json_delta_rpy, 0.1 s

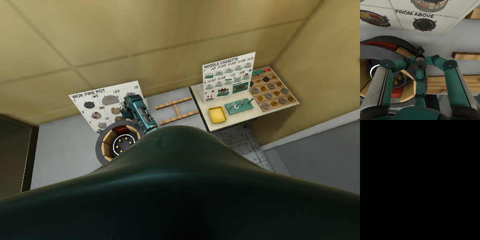R 449 289 133, -1 -1 -100, -16 -99 1, 22, tips 0 -19 151, 16 9 152, -17 10 151. Base. Camera 90 0 911, 41 -1 -91, -2 -100 0

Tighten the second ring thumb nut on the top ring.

{"arm": {"position": {"x": -0.5, "y": -0.6, "z": -0.1}, "rotation": {"roll": -0.1, "pitch": -0.1, "yaw": -10.8}, "grip": 0.05}}
